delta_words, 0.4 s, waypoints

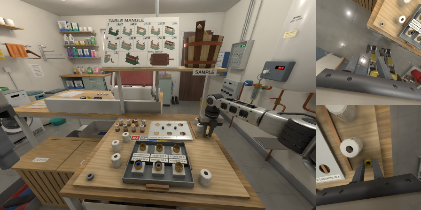R 279 392 483, 0 100 1, 100 0 -5, 23. L -287 159 123, -1 100 0, 98 1 19, 50. Base. Head -11 23. Camera 425, 0 40 92, 100 0 0

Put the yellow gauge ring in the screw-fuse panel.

R left 37 up 23 near 23 close 23
